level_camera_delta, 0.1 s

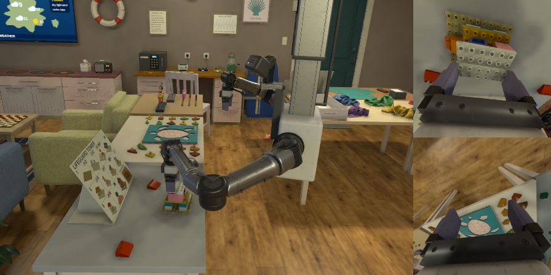R 138 540 1958, 0 100 0, -25 0 -97, 94. L -132 718 1296, 1 100 0, -9 0 -100, 89. Base. Camera 832, 1 36 93, 100 -2 0

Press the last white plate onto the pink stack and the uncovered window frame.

R500500500 L500503500500500500490 B500500500
